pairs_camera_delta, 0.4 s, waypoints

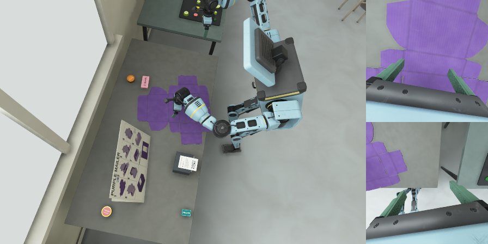R 141 -618 1506, -9 39 92, -4 -92 39, 110. L -63 -96 1541, -29 33 90, 2 -94 35, 110. Base. Camera 1464, 9 -39 -92

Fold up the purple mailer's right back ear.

R: position x=+0 y=+0 z=+0 | L: position x=+25 y=+42 z=+9 rotation rx=-2.9 ry=+10.0 rz=-7.1 | base forward=+0 left=+0 turn_left=+0.0
